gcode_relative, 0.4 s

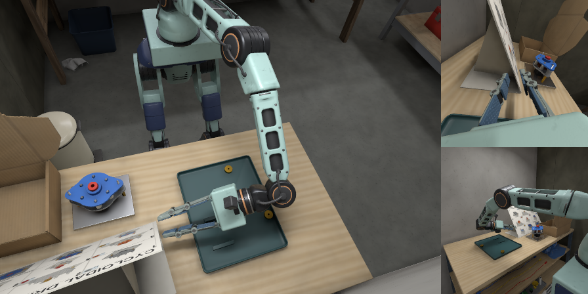R 659 -148 94, -4 -96 -28, -86 -11 49, 30. Base. Camera 905 -142 806, -51 21 -83, 27 96 8

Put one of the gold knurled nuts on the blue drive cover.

G91 G1 X-39.6 Y55.7 Z10.7 A8.0 B-4.8 C4.0 S30.0
